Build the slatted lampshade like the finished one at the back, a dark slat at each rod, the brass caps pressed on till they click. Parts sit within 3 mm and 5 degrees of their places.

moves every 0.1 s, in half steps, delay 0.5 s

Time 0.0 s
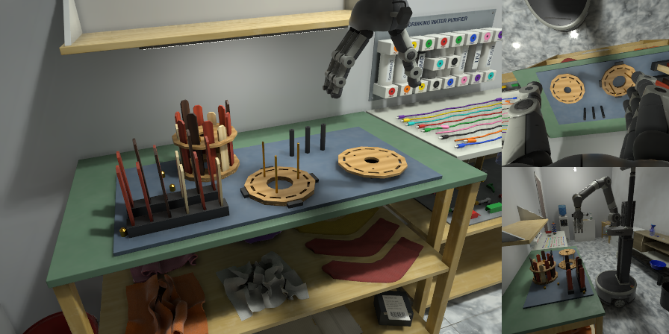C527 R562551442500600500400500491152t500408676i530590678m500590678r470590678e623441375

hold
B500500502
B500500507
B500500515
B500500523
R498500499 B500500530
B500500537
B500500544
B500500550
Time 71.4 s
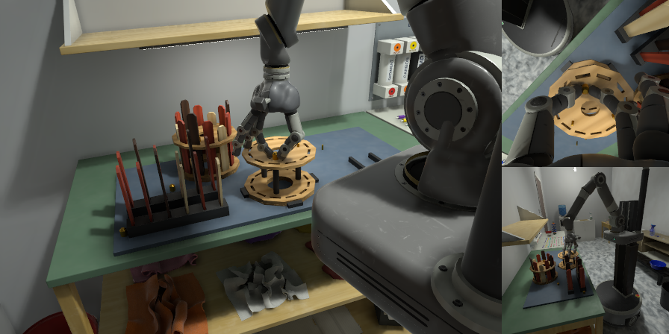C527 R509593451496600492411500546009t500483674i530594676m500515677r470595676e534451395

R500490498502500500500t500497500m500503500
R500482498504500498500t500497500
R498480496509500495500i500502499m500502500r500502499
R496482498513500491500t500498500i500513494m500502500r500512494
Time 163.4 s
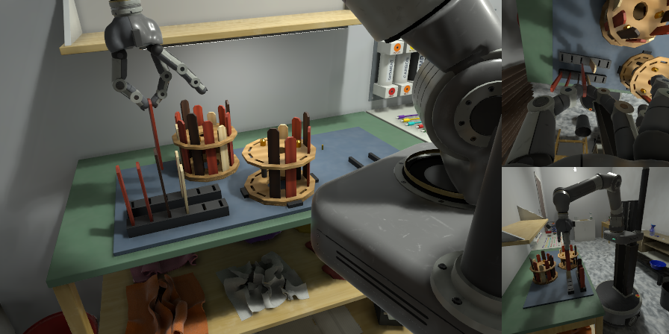C527 R440551445504600502589495544000t500485675i530614665m500509677r470614665e499461371

R582494518496448500500i500493503r500495502
R588500524496448500500
R591506531498448498500i500496502r500496502
R592512537500452498500
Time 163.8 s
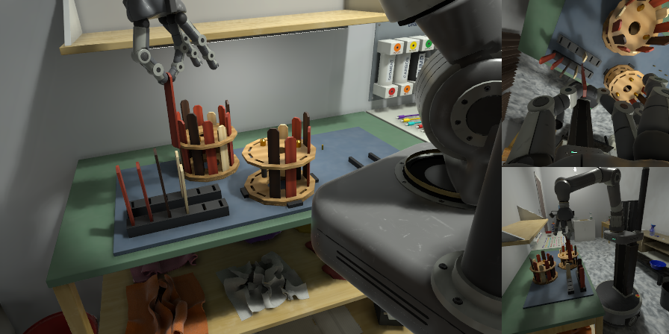C527 R454539446502600501566498575000t500485675i530605671m500509677r470605672e512451371

R592514541500454500500
R589516549502456500500
R584520556504458500500
R575520565504462500500
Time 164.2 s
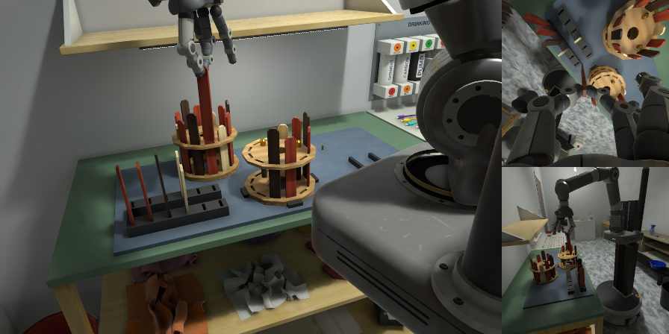C527 R472538451502600500531500595000t500485675i530597675m500509677r470598675e524445372

R566518574506468503500
R549518578508476503500
R531520574508482503500
R512524552506490503500
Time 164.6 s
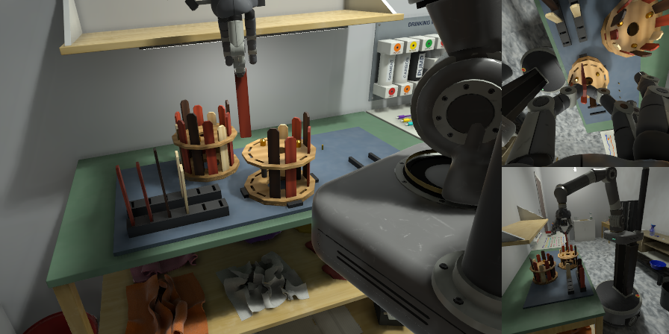C527 R493542461501600501495499600000t500485675i530594676m500509677r470595677e532443375

R501528526
R499520510
R498512502
R500506498
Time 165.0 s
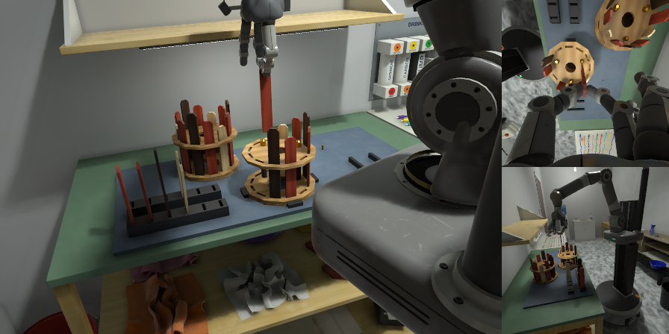C527 R506546477499600505473495596000t500485675i530594676m500509677r470594677e534445383

R500504498
hold
R498502500
hold
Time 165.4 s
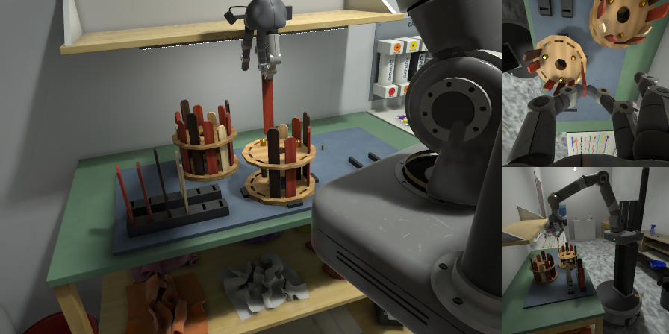C527 R506551483498600507471493595000t500485675i530594676m500509677r470594677e532448389

hold
hold
R500506500
R500514500
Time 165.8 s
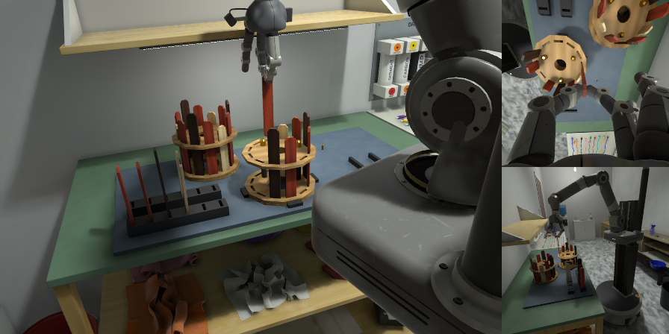C527 R506552483498600507471493595000t500485675i530594676m500509677r470594677e532448389

R500522500
R502526500
R500540500
R498556500e480516516
R498570500
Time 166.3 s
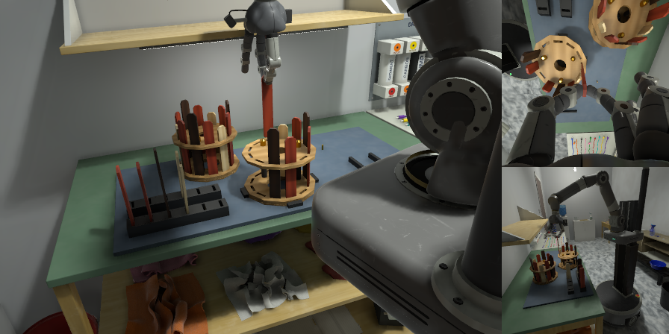C527 R506553483498600507471493595000t500485675i530594676m500509677r470594677e531448389

R498574500
R502564500
R502552500
R500536500
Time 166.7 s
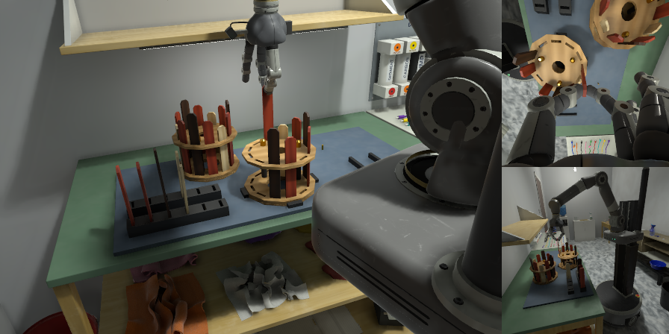C527 R506561483498600507471493595000t500485675i530594676m500509677r470594677e530450391

R500524500
R502516500
R500512500
hold
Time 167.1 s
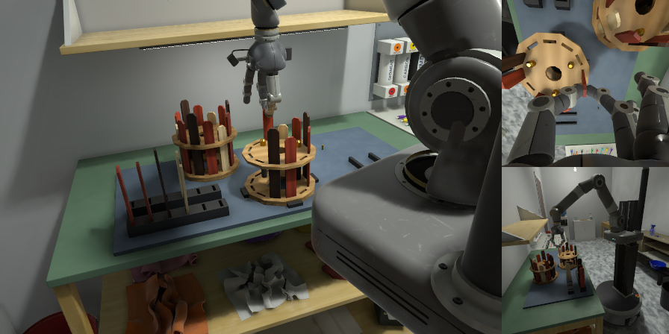C527 R506576483498600507471493595000t500485675i530594676m500509677r470594677e526454396

hold
hold
Rt500509496m500487494
Rt500503499m500495498
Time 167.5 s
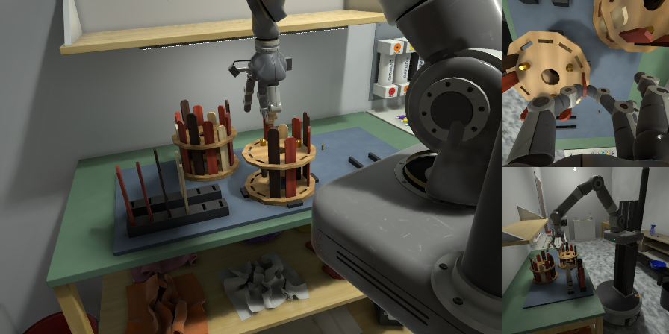C527 R506582483498600507471493595000t500485675i530594677m500509677r470594677e524457399

R500498500t500499500m500501500
R500496500t500498500m500502500
R500486500t500497500m500503500
R500470498500502500500t500496500m500503500
R497452494500512500500t500490500i500515492m500511500r500515492
R487442488500524500500t500492500i500517491r500517491
R469444474500538500500t500494501i500520488r500517490
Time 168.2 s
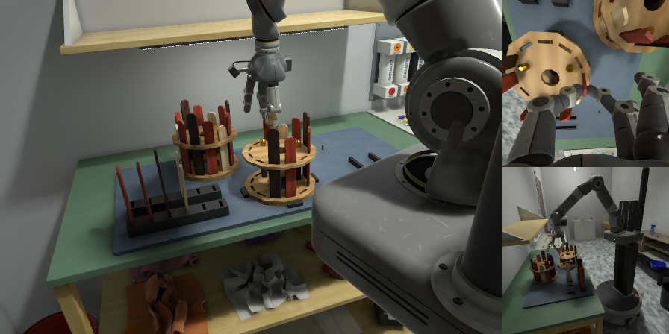C527 R506582483498600507471493595003t500484675i530594677m500511678r470594677e524457399

R453452458498548500500i500516489r500515490
R438460444498550500500i500513490m500502501r500512491
R429464437500548500500r500510492
R425472433500544500500i500505496m500501500r500506495
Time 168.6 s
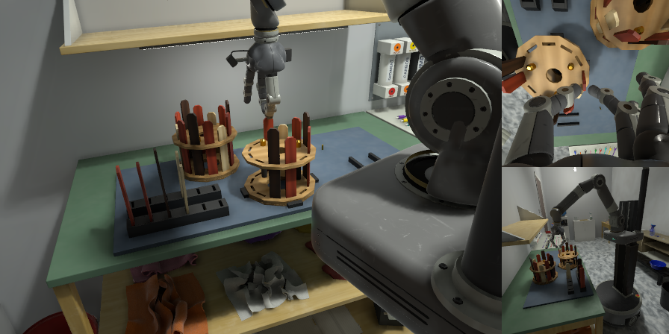C527 R505574482498600507477492597016t500478675i530601673m500518678r470602673e525454396

R423476433498540500500
R421482432498538500500
R421486432500536500500r500501499
R422492430500536500500e469506458
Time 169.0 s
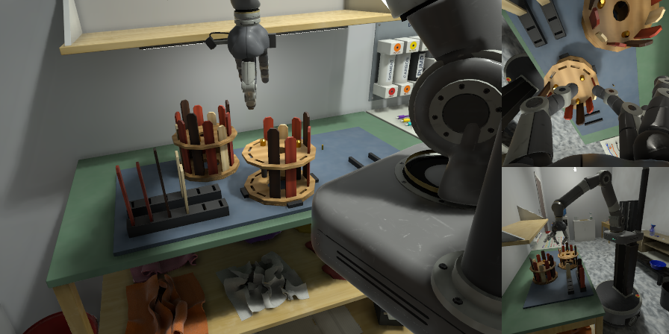C527 R494563472500600508513492599026t500474676i530621660m500523678r470620661e523450385

R421494432498536500500
R421500432498538500500
R423506433500542500500r500502498
R425512433500546500500
